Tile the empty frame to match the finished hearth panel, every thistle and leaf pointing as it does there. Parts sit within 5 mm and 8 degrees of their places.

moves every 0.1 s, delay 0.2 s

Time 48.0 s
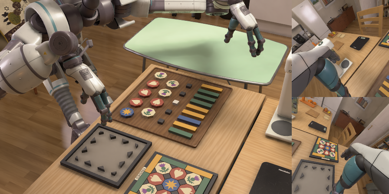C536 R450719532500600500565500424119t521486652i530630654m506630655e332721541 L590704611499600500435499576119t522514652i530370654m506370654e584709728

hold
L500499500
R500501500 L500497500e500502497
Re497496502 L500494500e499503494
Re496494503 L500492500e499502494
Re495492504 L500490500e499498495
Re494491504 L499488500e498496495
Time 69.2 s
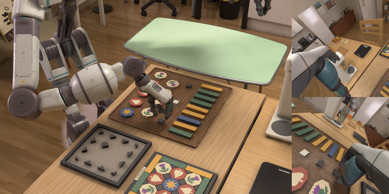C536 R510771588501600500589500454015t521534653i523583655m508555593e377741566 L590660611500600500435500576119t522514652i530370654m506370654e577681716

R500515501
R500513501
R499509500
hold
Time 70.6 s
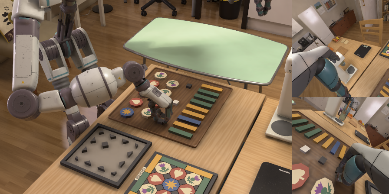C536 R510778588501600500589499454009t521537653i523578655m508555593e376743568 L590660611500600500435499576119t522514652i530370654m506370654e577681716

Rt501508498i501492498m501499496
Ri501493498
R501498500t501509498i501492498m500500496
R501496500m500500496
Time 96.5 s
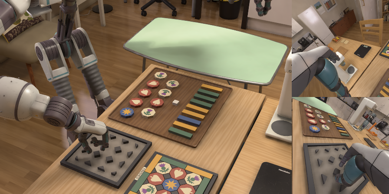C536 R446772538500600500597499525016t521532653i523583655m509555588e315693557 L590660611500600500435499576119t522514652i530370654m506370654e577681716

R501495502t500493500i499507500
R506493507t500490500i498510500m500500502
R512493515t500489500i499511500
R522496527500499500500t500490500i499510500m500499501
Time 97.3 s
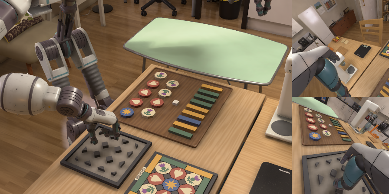C536 R456769551500600500597499526040t521516653i521600655m509554593e320696555 L590660611500600500435499576119t522514652i530370654m506370654e577681716

R533499543
R534500543500498499500
R534500543e535523497
R534500544
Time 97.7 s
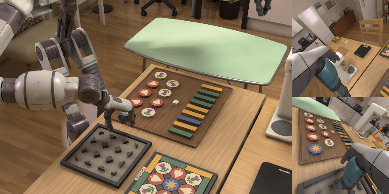C536 R471769569500600500596500528041t521515653i521600655m509554593e332705553 L590660611500600500435499576119t522514652i530370654m506370654e577681716

R533499543500499500500
R533501544500498500500
R532501542
R528503536500499499500
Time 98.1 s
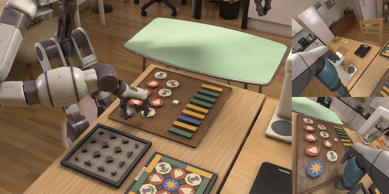C536 R485769588500600500595500530041t521515653i521600655m509554593e348716553 L590660611500600500435499576119t522514652i530370654m506370654e577681716

R522504529
R513505517500499500500
R504505506
R500504500
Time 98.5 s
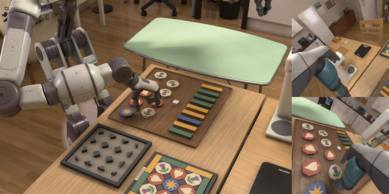C536 R496770601501600500595499531041t521515653i521600655m509554593e364726555 L591660611500600500435499576119t522514652i530370654m506370654e577681716

hold
hold
hold
R501506500
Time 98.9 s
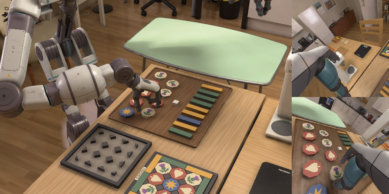C536 R497772603500600500595499532041t521515653i521600655m509554593e365727556 L590660611500600500435499576119t522514652i530370654m506370654e577681716

R500512500e498501501
R500515500
R500513500
R500508500
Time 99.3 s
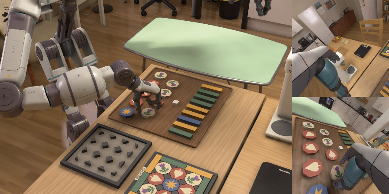C536 R497775603500600500595500532041t521515653i521600655m509554593e365728556 L590660611500600500435499576119t522514652i530370654m506370654e577681716

hold
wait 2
Rt500506500i500496500
Rt500507500i500495500
Rt500506500i500495500
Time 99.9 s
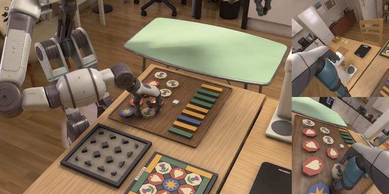C536 R497778603501600500595499532041t521515653i521600655m509554593e364729557 L590660611500600500435500576119t522514652i530370654m506370654e577681716

Rt500499500i500499500
Rt501502500i501496500
Rt501506499i501492499m500500497
Rt501510499i501490499m500499496
Rm500500496
R500499500t500511499i501490499m500500496
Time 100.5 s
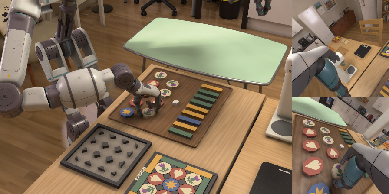C536 R497778603501600500595499532034t521520653i521595655m509554591e364729557 L590660611500600500435499576119t522514652i530370654m506370654e577681716

R500496500m500500496
R499491499m500500496
R497486498500499499500
R490483491500495500500m500500496
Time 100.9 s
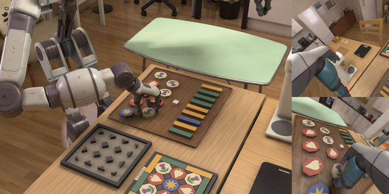C536 R497777603500600500595499532033t521521653i521595655m509554586e365728557 L590660611500600500435499576119t522514652i530370654m506370654e577681716

R479482481500490500500
R470485472500486500500m500500497
R463492467500484500500m500501498
R460496464501482501500
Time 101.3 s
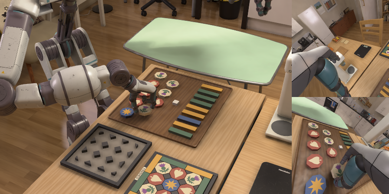C536 R492770599501600500592499539033t521521653i521595655m509554582e360723554 L591660611500600500435500576119t522514652i530370654m506370654e577681716

R459499463501481501500m500502498
R460499463500481501500
R460500463500482501500
R460501464501482501500
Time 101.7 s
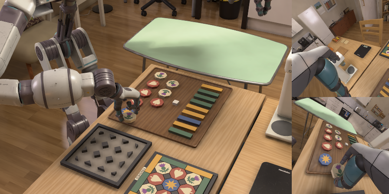C536 R476768585501600500579499561034t521521653i521595655m509555579e345710550 L590660611500600500435500576119t522514652i530370654m506370654e577681716

R460502464501481501500e481482499
R464503467500483501500
R470504472500486501500
R479506482500490501500
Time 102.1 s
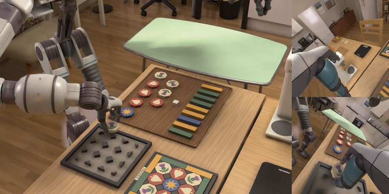C536 R457768568502600500557499582034t521521653i521595655m509556578e335702551 L590660611500600500435500576119t522514652i530370654m506370654e577681716

R490507491
R497506498
hold
R501500500
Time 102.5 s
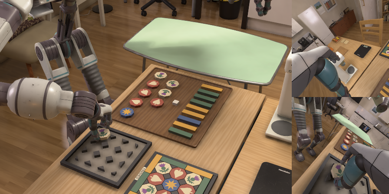C536 R450771561501600500548499588034t521521653i521595655m509556578e332700551 L590660611500600500435500576119t522514652i530370654m506370654e577681716

hold
R500500500
hold
R499501500500500501500
R499503500499501501500
R499504500
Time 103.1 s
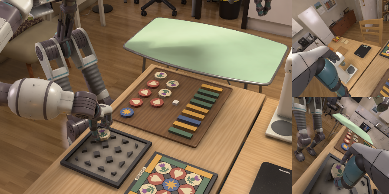C536 R450771561501600500548499588034t521521653i521595655m509556578e332700551 L590660611500600500435499576119t522514652i530370654m506370654e577681716

R500506500500500500500
R500507499
R500508500
R500508500
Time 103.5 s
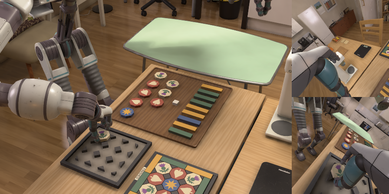C536 R450773561500600500548500587034t521521653i521595655m509556578e332701551 L590660611500600500435500576119t522514652i530370654m506370654e577681716

R500506500
hold
hold
hold
